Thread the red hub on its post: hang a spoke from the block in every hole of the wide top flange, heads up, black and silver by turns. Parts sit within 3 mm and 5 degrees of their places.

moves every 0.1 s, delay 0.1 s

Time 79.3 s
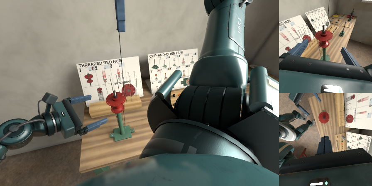C544 R488527342496600499474500597001e556508344 L461587323566534567564521426110e397556218 E445543

R501505499
R500506499
R500506500
R500505500
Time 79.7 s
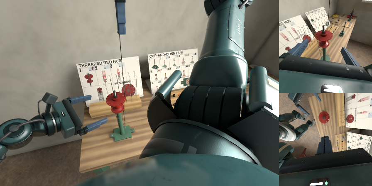C544 R488529342496600499474500597001e557509345 L461587323566534567564521426110e397556218 E445543

R500503500
hold
hold
hold
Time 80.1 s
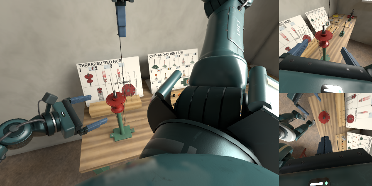C544 R489531342497600499474500597001e557510345 L461587323566534567564521426110e397556218 E445543

R500508500
R499519500e501514505
R499533500
R499544500
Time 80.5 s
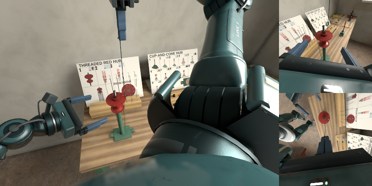C544 R488534342496600499474500597001e557512346 L461587323566534567564521426110e397556218 E445543

R499550500
R499553500
R499553500
R499553500
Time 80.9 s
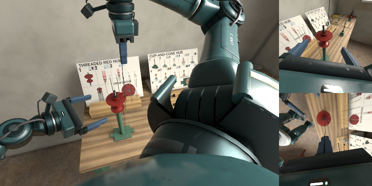C544 R488555341497600499474500597001e561523348 L461587323566534567564521426110e397556218 E445543

R498553499
R498552499
R499546500
R500538500
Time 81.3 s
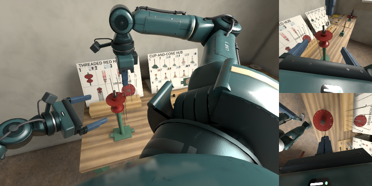C544 R487580341497600499475500597001e564533348 L461587323566534567564521426110e397556218 E445543

R499528500
R499518500
R500508500
hold
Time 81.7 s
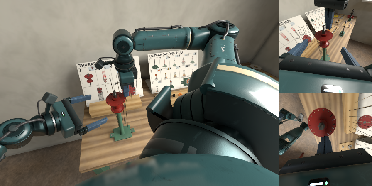C544 R487591341497600499474500597001e564535348 L461587323566534567564521426110e397556218 E445543

R500500500
hold
hold
R500500500500500500521
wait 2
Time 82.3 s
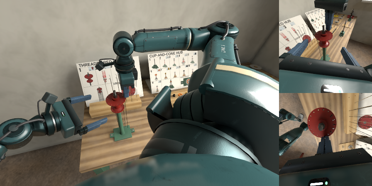C544 R487591341496600499475500597002e564535348 L461587323566534567564521426110e397556218 E445543

hold
hold
hold
R500495500
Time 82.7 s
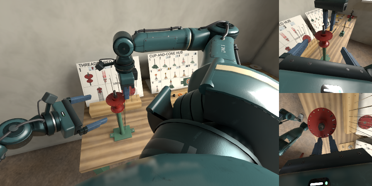C544 R487591341496600499474500597022e564535348 L461587323566534567564521426110e397556218 E445543

R500486500
R499476501
R497467503
R490470513
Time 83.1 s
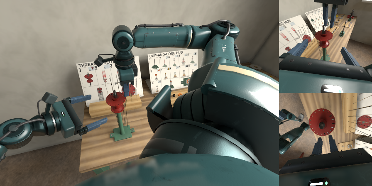C544 R487586341496600499475500597022e564534348 L461587323566534567564521426110e397556218 E445543

R480482527
R470495540500500499500
R464503549
R461508552501499499500
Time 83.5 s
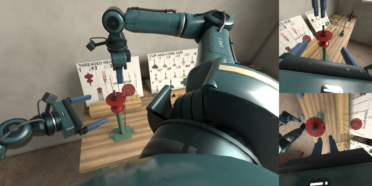C544 R479577352497600499475500597022e555527351 L461587323566534567564521426110e397556218 E445543

R460510554501499499500
R461512553
R462515551501500499500e447496502
R468521542
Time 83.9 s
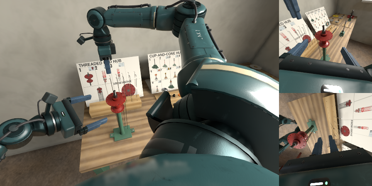C544 R461582377499600499474501597022e529522354 L461587323566534567564521426110e397555218 E445543

R479529528
R490531516501500500500
R496524508
R499514502
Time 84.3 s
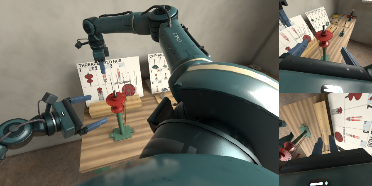C544 R453593388500600499474501597022e519527354 L461587323566534567564521426110e397556218 E445543

R500506500
hold
hold
hold
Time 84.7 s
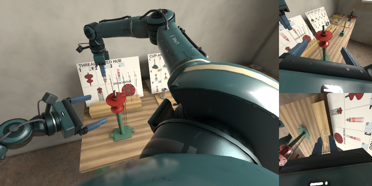C544 R453596388500600500474500597022e519528355 L461587323566534567564521426110e397556218 E445543

hold
hold
hold
hold
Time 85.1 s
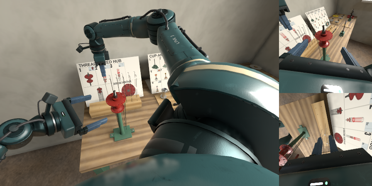C544 R453596388500600500474500597022e519528355 L461587323566534567564521426110e397556218 E445543

R500505500
R500508500
R500509501
R500506501
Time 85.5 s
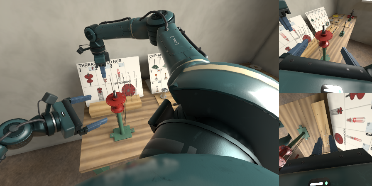C544 R453598388500600500474500597022e519529355 L461587323566534567564521426110e397556218 E445543

R500504500
hold
hold
hold
R500500500500500500478
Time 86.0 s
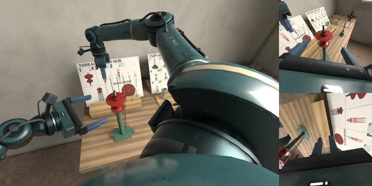C544 R453599388500600500474500597022e518529355 L461587323566534567564521426110e397556218 E445543

hold
hold
hold
hold
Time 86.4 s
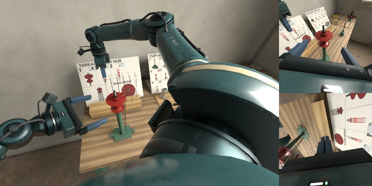C544 R453599388500600500474500597001e518529355 L461587323566534567564521426110e397556218 E445543

hold
R500495500
R500487500
R499473500e500487498
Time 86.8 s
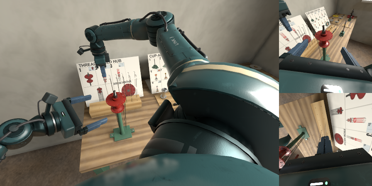C544 R453598388500600500474500597001e518529355 L461587323566534567564521426110e397556218 E445543

R499458500e500482497
R501446495e504478496
R505441488500502500500e510475495
R510441480500504500500
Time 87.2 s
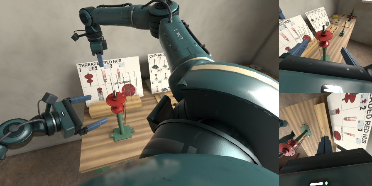C544 R453579387500600500474500597001e520522354 L461587323566534567564521426110e397556218 E445543

R515444472500506500500
R519447468500507500500
R523448468499508501500
R525448469499508501500e525483493
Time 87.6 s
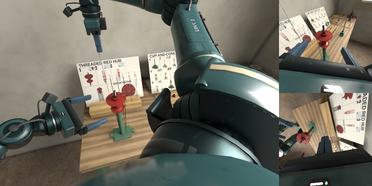C544 R459555375499600501483499599001e529513352 L461587323566534567564521426110e397556218 E445543

R526448470499509500500
R527449468499509500500
R529452466499508500500
R531463461500508500500e523492492
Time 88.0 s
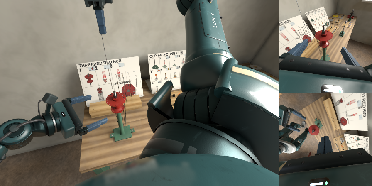C544 R472530360497600500497500600001e541506348 L461587323566534567564521426110e397556218 E445543

R533478455500508500500e528496491
R532491455499508501500e530499491
R528499461499507500500e526502493
R520504472499505500500e518504496
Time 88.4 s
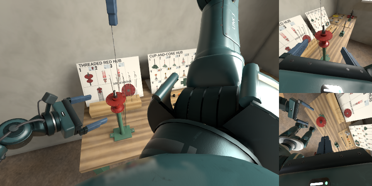C544 R486524342496600501508499600001e553506344 L461587323566534567564521426110e397556218 E445543

R510510484
R503511493
hold
hold
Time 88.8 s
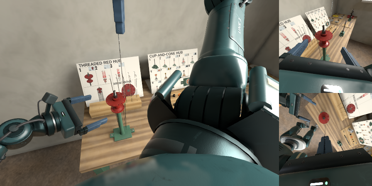C544 R488527337496600501510500600001e556508344 L461587323566534567564521426110e397556218 E445543

hold
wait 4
R500501500
R501503500
R501505500
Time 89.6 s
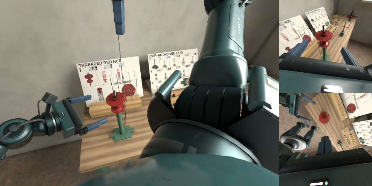C544 R488528337496600500510500600001e556508345 L461587323566534567564521426110e397556218 E445543

R500506500
R500506500
R500505500
R500503500
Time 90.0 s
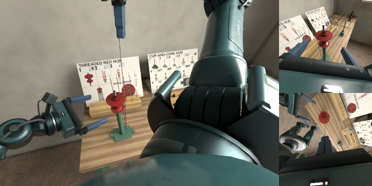C544 R489530337496600500510500600001e557509345 L461587323566534567564521426110e397556218 E445543

hold
hold
R500508500
R500519500
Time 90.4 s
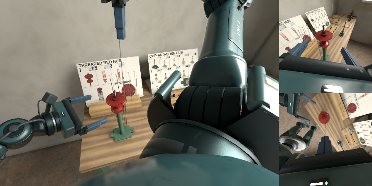C544 R489531337496600500510500600001e557510345 L461587323566534567564521426110e397556218 E445543

R499533500
R499543500
R499550500
R499553500
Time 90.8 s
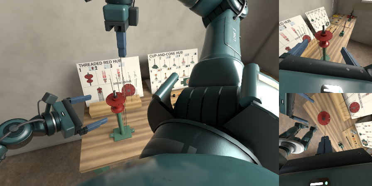C544 R488546337497600500510500600001e559517347 L461587323566534567564521426110e397556218 E445543

R499553501
R499553500
R499553500
R499552500
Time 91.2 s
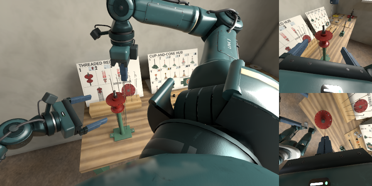C544 R488569337497600500510500600001e562527348 L461587323566534567564521426110e397556218 E445543

R499546500
R500539500
R500528500
R499518500
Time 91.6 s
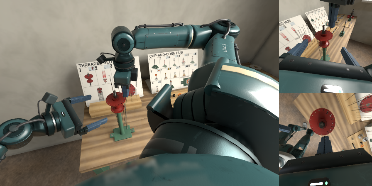C544 R488588337497600500510500599001e564534348 L461587323566534567564521426110e397556218 E445543

R500508500
R500502500
hold
hold
hold
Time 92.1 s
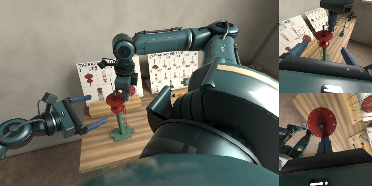C544 R488592337497600500510500599001e564534349 L461587323566534567564521426110e397556218 E445543

R500500500500500500521
hold
hold
hold
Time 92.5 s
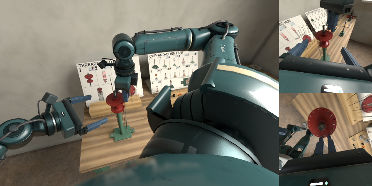C544 R488592337496600500510500599019e564534349 L461587323566534567564521426110e397556218 E445543

hold
hold
R500495500
R500488500
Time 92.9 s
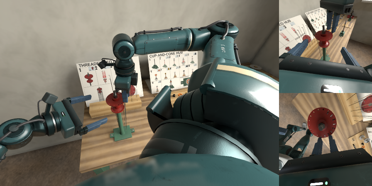C544 R488591337497600500510500599022e564534349 L461587323566534567564521426110e397556218 E445543

R500478501
R499468502
R494469510500498500500
R487480524500496499500
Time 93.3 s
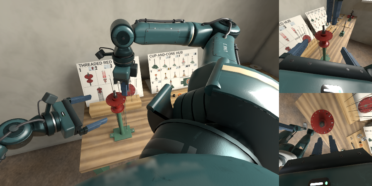C544 R487581338496600500510500600022e563533349 L461587323566534567564521426110e397556218 E445543

R480492537500494499500
R474501547500491499500
R472506553500489499500
R471510555501489499500
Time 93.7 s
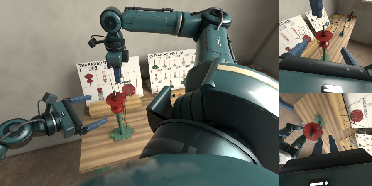C544 R478578355498600499499501600022e556527351 L461587323566534567564521426110e397556218 E445543

R471514554501489499500
R473518550501488499500
R479524540501489499500
R486530526501490500500
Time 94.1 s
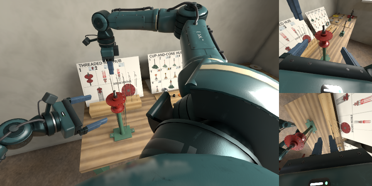C544 R466586378500600499480501598022e536525355 L461587323566534567564521426110e397556218 E445543

R493528513501493500500
R498522505501496500500e494504501
R500513501
R500505500
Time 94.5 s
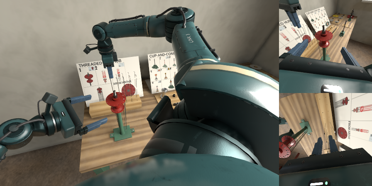C544 R464595382500600500474500596022e533527355 L461587323566534567564521426110e397556218 E445543

R500502500
hold
hold
hold
R500505499
